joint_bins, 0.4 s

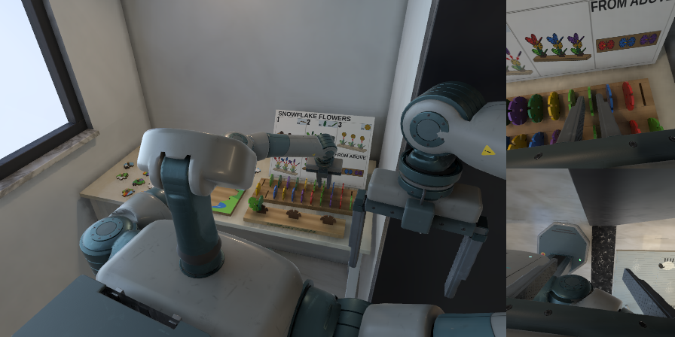R joints 6 123 59 139 -20 96 -109, 186 -278 421, 0 0 -100, 0 -100 0, 128. L joints 92 -1 -113 45 -94 61 60, 870 18 55, 42 7 -91, 16 -99 0, 22. Torso joints 607. Base. Camera -216 -247 845, 74 40 -54, 44 -89 -5

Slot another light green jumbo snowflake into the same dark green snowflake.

128 128 128 128 128 128 128 255 127 127 128 126 128 127 127 45 128 128 128 128
